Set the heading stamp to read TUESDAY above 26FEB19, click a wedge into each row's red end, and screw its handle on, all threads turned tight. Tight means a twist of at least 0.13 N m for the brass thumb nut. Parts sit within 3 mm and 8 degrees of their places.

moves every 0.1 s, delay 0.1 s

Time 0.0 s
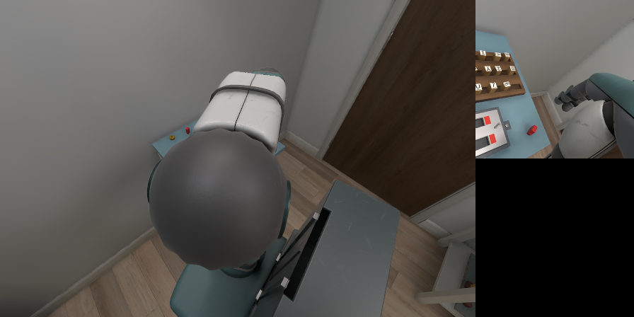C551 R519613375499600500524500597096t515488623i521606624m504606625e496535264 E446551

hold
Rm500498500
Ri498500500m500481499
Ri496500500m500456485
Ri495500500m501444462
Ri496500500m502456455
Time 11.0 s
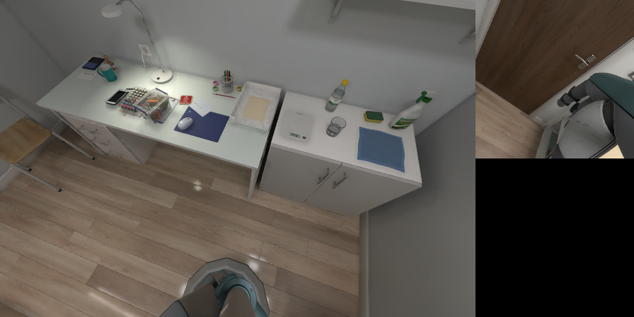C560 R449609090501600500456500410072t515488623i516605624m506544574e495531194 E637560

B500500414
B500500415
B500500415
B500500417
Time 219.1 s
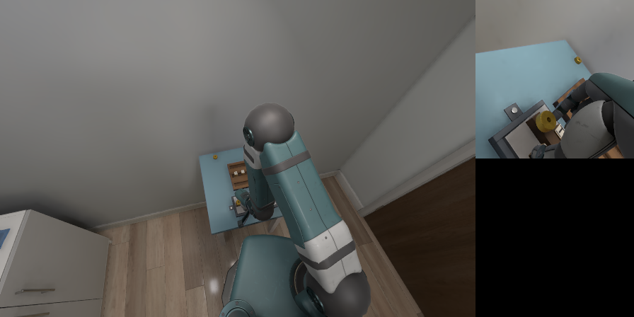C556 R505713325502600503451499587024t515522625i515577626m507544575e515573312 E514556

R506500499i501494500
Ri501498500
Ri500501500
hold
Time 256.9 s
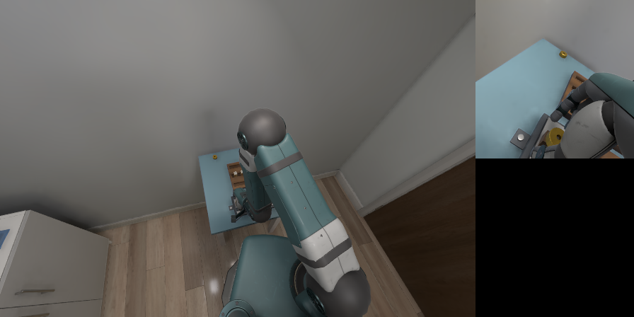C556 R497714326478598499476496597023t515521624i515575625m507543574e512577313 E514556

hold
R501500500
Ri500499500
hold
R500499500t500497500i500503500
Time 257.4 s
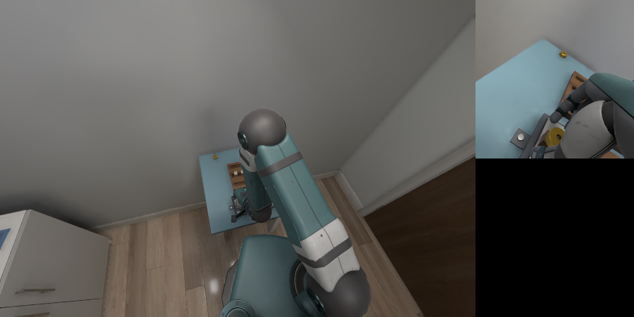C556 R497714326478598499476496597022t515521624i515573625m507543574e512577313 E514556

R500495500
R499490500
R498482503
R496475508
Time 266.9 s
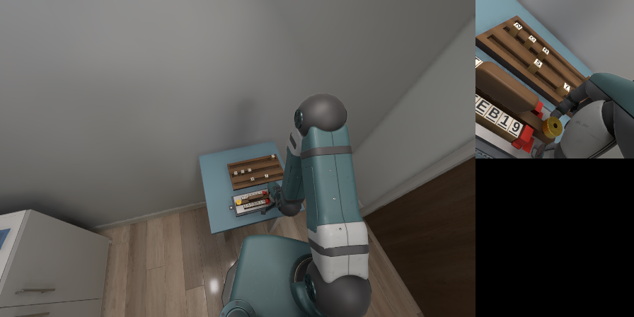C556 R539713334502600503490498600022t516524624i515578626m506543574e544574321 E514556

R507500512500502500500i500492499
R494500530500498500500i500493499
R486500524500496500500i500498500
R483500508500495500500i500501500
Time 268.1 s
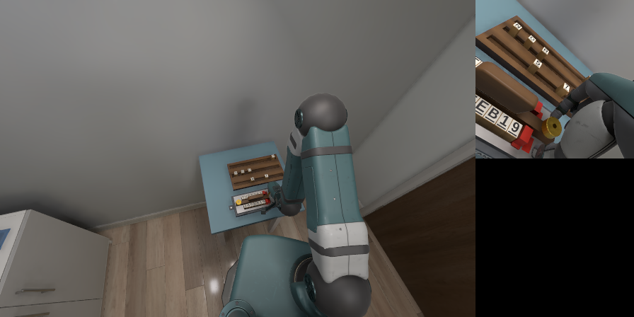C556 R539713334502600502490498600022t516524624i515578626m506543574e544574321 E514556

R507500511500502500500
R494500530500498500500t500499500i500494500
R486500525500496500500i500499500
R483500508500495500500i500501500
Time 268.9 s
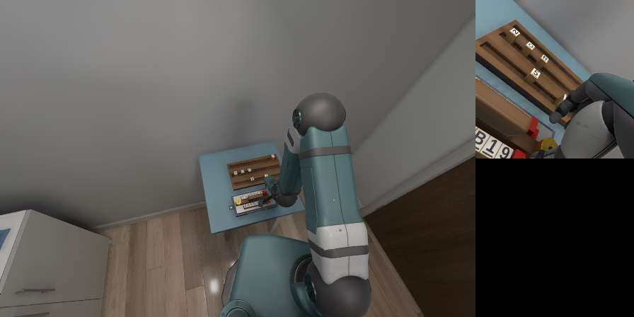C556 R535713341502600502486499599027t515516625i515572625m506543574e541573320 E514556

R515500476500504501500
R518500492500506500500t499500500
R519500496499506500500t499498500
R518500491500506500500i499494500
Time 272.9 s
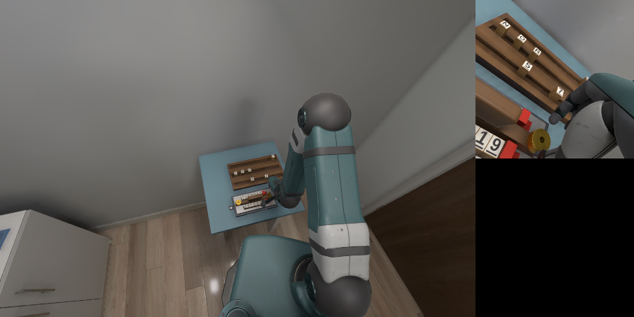C556 R538713340502600502490498600026t512517625i515571626m506543574e543573320 E514556

R493500489t504508500
R504500471500501500500t502509499
R513500475500504500500t500504500
R518500491500505500500t499500500
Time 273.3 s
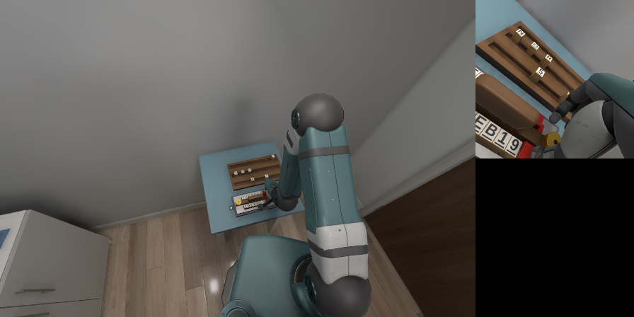C556 R536713335502600502487498599021t516522625i515572626m506543574e541573320 E514556

R519501495500506500500
R517500494500506500500i500494499
R507500511500502500500t499499500i500492499
R496500530500499500500
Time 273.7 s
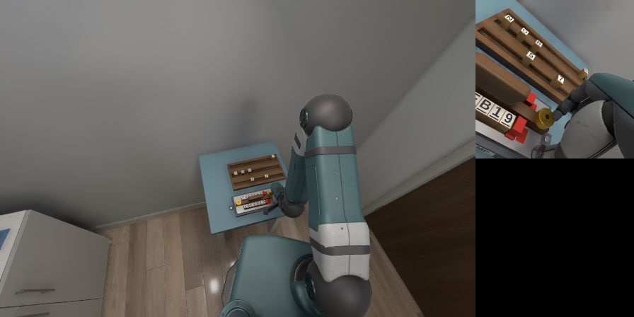C556 R542713332502600502495498600023t516522625i515576626m506543574e546574321 E514556

R487500525500496500500i500498500
R483499508500495500500i500501500
R482499504500494500500
R483500508500495500500t504505499
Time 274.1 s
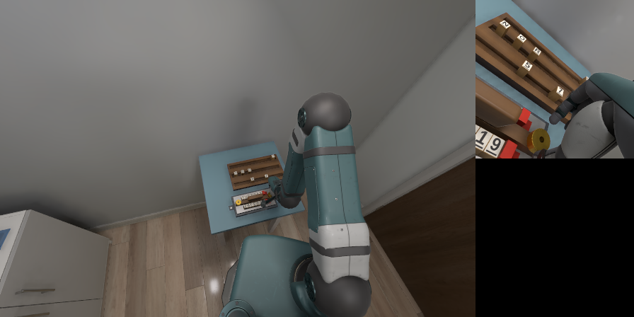C556 R538713340502600502490498600025t512517625i515571625m506543574e543573320 E514556

R489500509
Rt502510499
Rt499509499
Rt498507499
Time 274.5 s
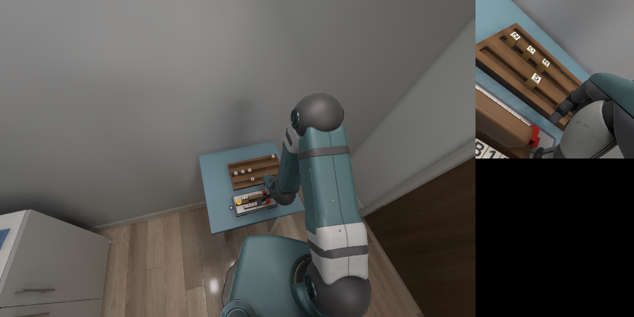C556 R534713343502600502486498599024t518519624i515572625m506543574e540572319 E514556

R499500500t497505499
Rt496503499
R502500492t496501500
R506500480t495500500
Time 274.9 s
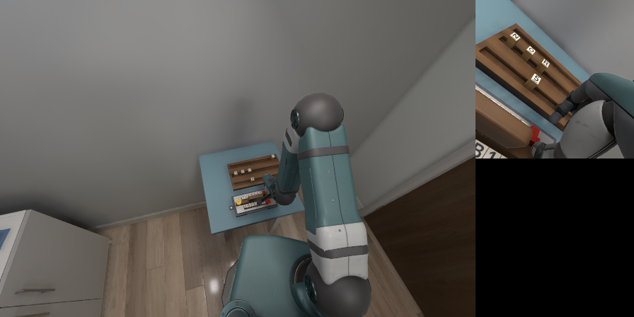C556 R534713343502600502486498599018t518525624i515572625m506543574e540573319 E514556

R507500475500501500500t495498500
R506500477t495497500
R508500486500502500500t500496501
R514500497500504500500t502497501
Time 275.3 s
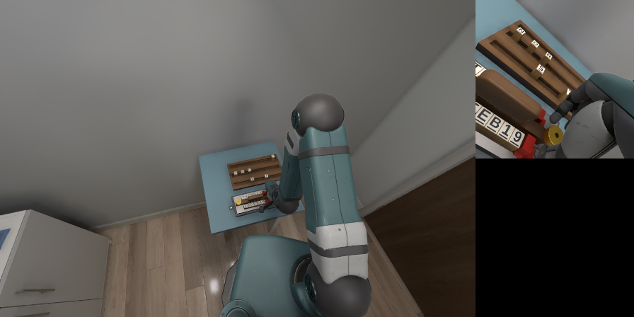C556 R536713334502600502487498599019t513524624i515573625m506543574e541574320 E514556

R519500499500506500500
R521500494500506500500i500494500
R511500504i500493500
R497500526499500500500i500493500
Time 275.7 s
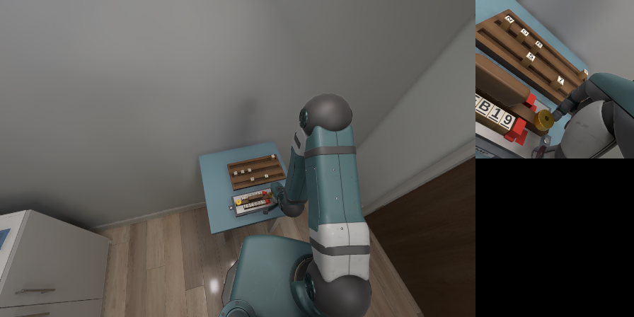C556 R542713333502600503494498600024t515521624i515576626m506543574e546574321 E514556

R487500529500496500500i500498500
R483500512500495500500i500501500
R482499502500494500500
R481500505500495500500
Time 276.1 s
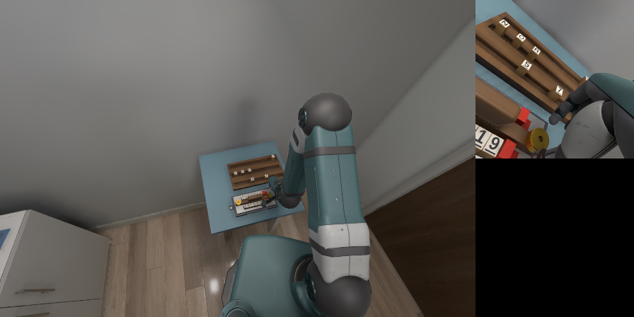C556 R539713340502600502491498600025t513518625i515571626m506543574e544573320 E514556

R489500496t503506500
R503500476t501507499
R513500472500503500500t501505499
R517500487500505500500t500501500
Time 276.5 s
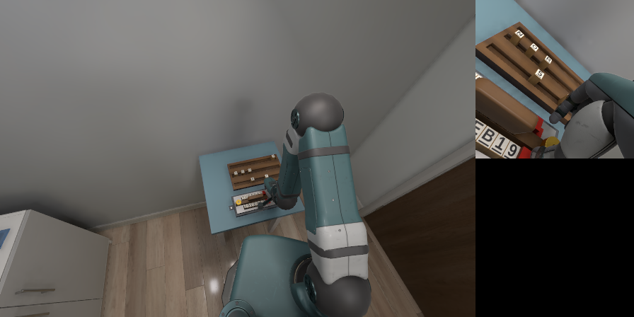C556 R535713336502600502486498599022t516521625i515572626m506543574e541573320 E514556

R519500496500506500500t500499500
R520500494500507500500t499498500i500494499
R511500503500504500500i500493499
R495500523500499500500i500494499
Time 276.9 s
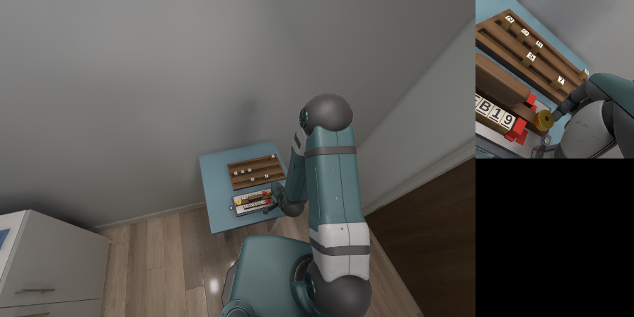C556 R542713332502600502495498600023t516522624i515576626m506543574e546574321 E514556

R485500527500495500500i500499500
R483500514500495500500
R484500504500495500500i500501500
R484499505500495500500t502504500
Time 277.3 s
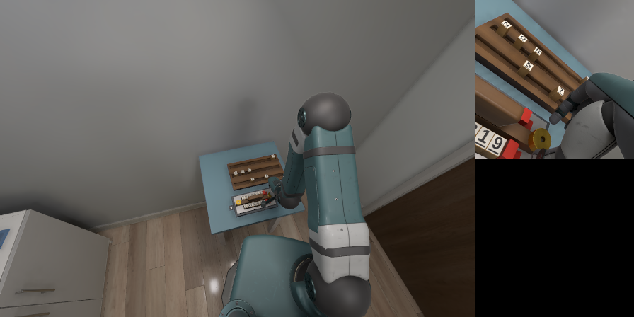C556 R539713340502600502490498600025t513518624i515572625m506543574e543573320 E514556

R492500496t502505500
R504500479500501500500t501507500
R513500475500504500500
R516500487501505500500t500501500
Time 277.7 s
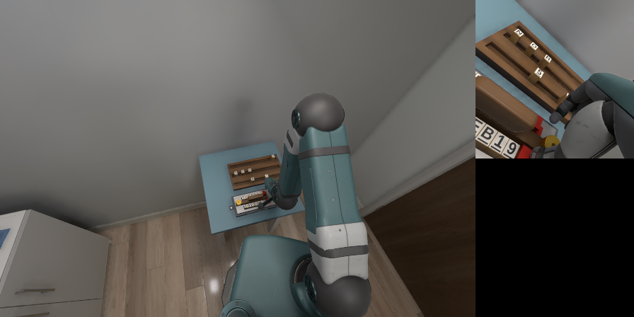C556 R536713337502600502487499599022t515521624i515572625m506543574e541573320 E514556

R516500495500505500500t499499500i500499500
R517500494499505500500i500495500
R509500503i500494500
R496500522500499500500t500499500
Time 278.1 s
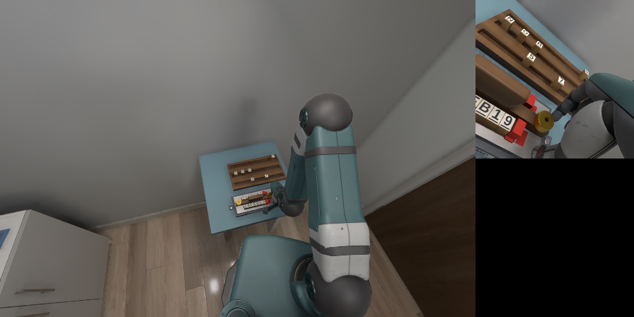C556 R542713333502600502494498600023t515522625i515576626m506543574e546574320 E514556

R487500526500496500500
R484500513500495500500i500501500
R484499504500495500500i500501500
R484499505501495500500
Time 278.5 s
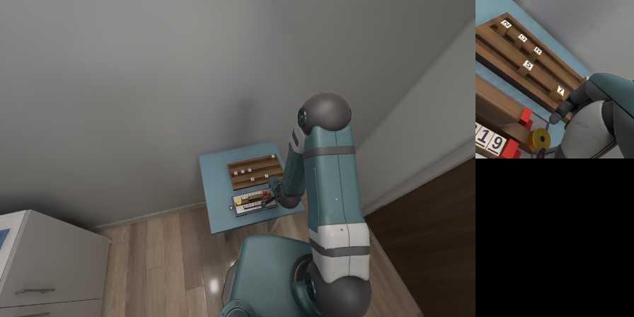C556 R539713340502600502490499600025t513518625i515572626m506543574e543573320 E514556

R492500496t502505500
R504500478500501500500t501507499
R513500475500504501500t500504499
R516500487500505500500t500501500
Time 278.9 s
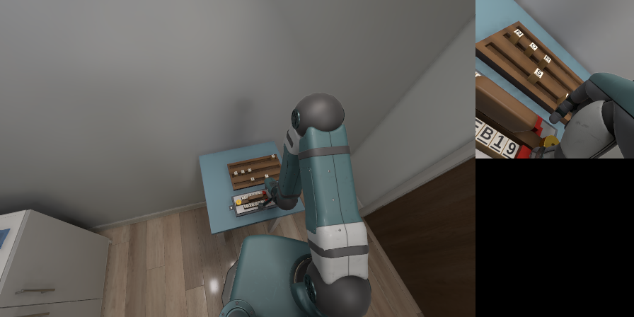C556 R536713337502600502487498599022t516521625i515573626m506543574e541573320 E514556

R516501495500505500500t499499500
R516500494499505500500i500495499
R510500500i500494499
R500500513500500500500i501494499
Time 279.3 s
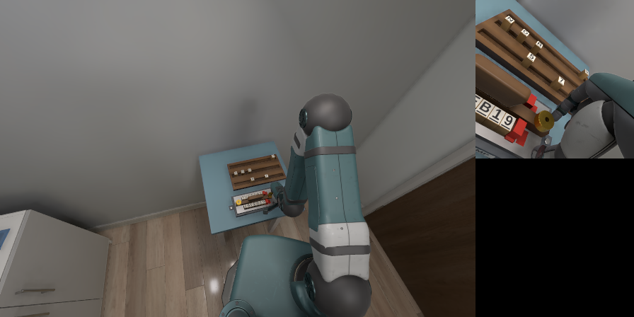C556 R542713333502600502494498600023t515522624i515576626m506543574e546574321 E514556

R492500516500497500500
R488500507500496500500i500499500
R491501500500497500500i500501500
hold
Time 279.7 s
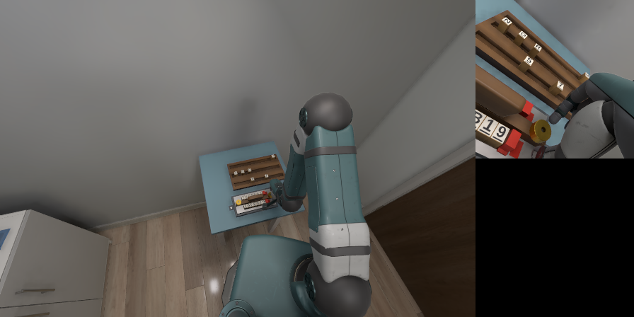C556 R540713337502600502492498600021t515522624i516571625m506543574e544573320 E514556

R498500500
hold
Rt500501500
R500500500501497498500t500502500i500499500
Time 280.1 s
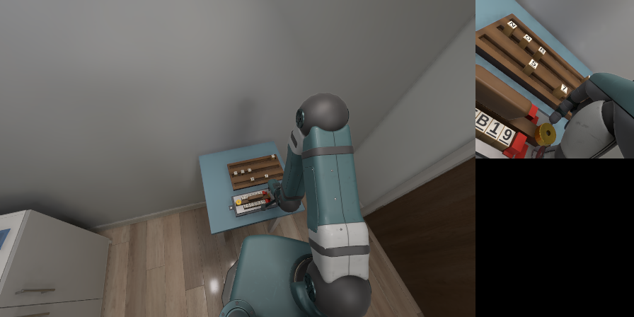C556 R539713337502600502490498600021t515522624i516572625m506543574e543573320 E514556

R500501500502493495500t500506499i500495499m500500498
R499501499503488492500t500502500i500499500m500501500
R498501499504484489500t500506499i500495499m500500499
R498501499504485490500t500500501i500501500m500500501
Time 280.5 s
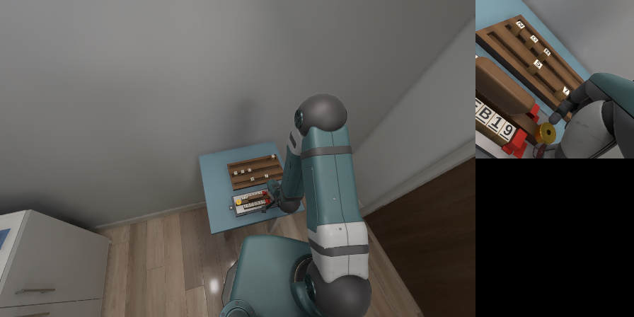C556 R539713337508600505481497598016t515525624i516569624m506544573e542574321 E514556

R498501500502490493500t500505499i500495499m500500499
R499500500501495497500t500500501i500500501m500500501
Rt500506499i500495500m500500499
R500500500500500500500t500496500i499502501m500500501
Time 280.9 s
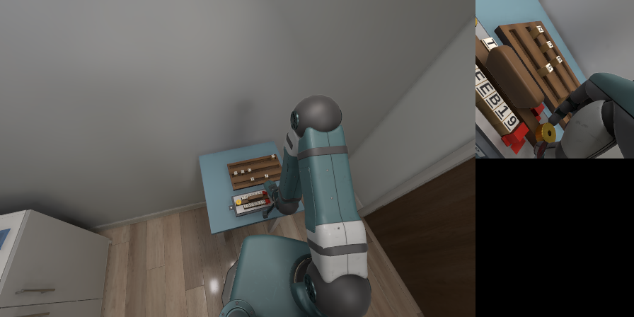C556 R538713337518598511465496594013t515528624i516567624m506544573e541575321 E514556

Rt500496500m500500501
Rt500497501i499501501
Rt500499500i500496500
hold
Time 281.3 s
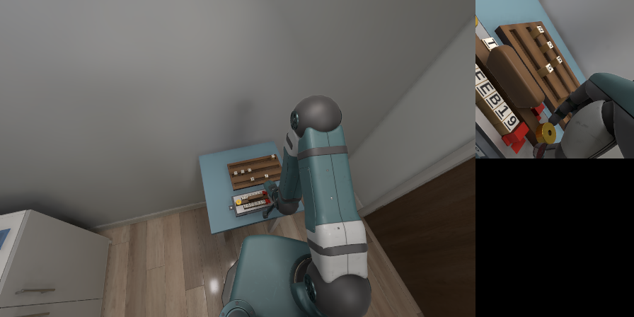C556 R538713337518598511465496594016t515525624i515569625m506543574e541575321 E514556

Rt501507499i501493499
Rt501517496i502486496m500500497
Rt502525492i503478491
Rt502525492i504477491m500500497
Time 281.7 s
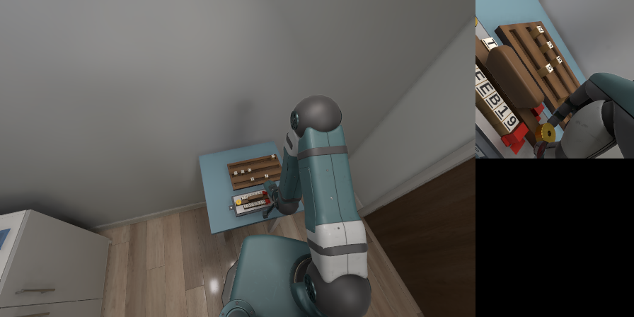C556 R538713337518598511465496594011t516528624i515564625m506543574e541575321 E514556

Ri504477491m500500497
Rm500500497
Rt502524491m500500497
Rt502523492i504479492m500500497
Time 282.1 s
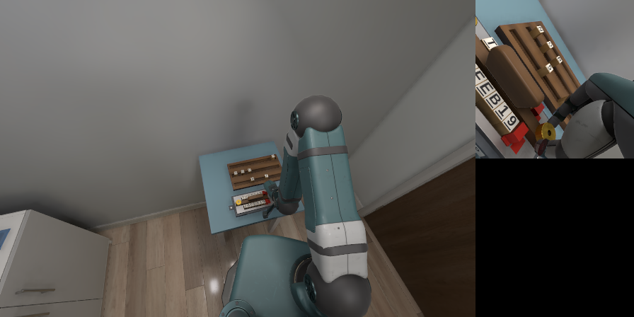C556 R538713337518598511465496594009t515530624i515563625m506544569e541575321 E514556

Rt502521493i504480493m500500497
Rt502520493i504481493m500500497
R500500500500502501500t501519494i502482494m500500497
R500500500499504503500t502519494
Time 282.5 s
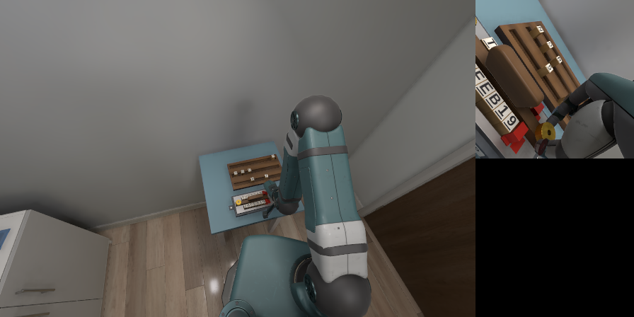C556 R538713337518598511465496594009t515530624i517564625m507544566e541575321 E514556

R501500501498509506500
R502500501497513510500m500501498
R502499501498513510500t503518494i503483494
R502499500499510507500t503516495i503484495
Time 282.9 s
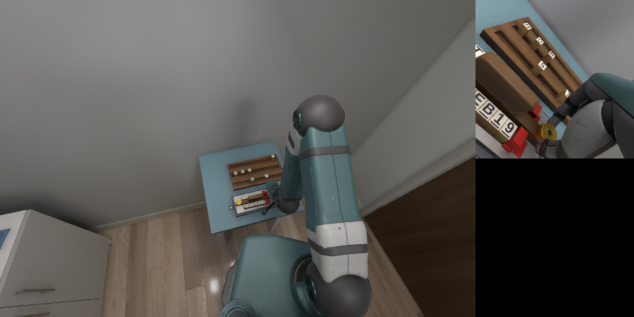C556 R538713337509599506480496598009t514530624i515564625m507544563e542575321 E514556

R501500500499506504500i502485495
R501500500i502484495
Rt504517495i502483494
hold
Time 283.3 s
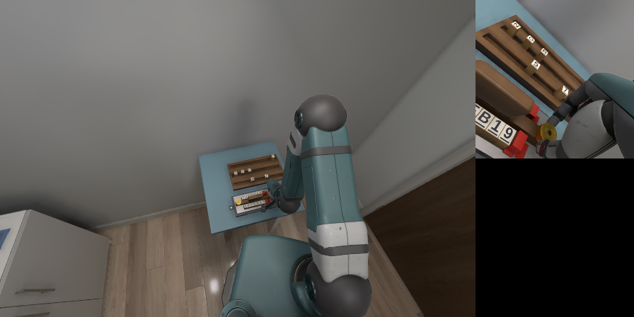C556 R539713337504600504487496599009t514530624i516564625m507545562e543575321 E514556

hold
Rt505522492i503478492
Rt505524491i503477491
Rt505525491i503476491
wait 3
R500500500500502502500
R501500500500505504500
R502500500500508506500
R502500500500510507500
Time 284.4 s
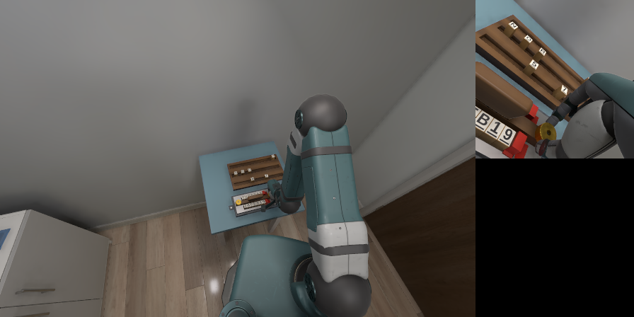C556 R539713337502600504490496599009t514530624i517563625m507545562e543575321 E514556

R502500500500511508500
R502500500500512509500t506525491
R502500500500510508500
R501500500500507505500
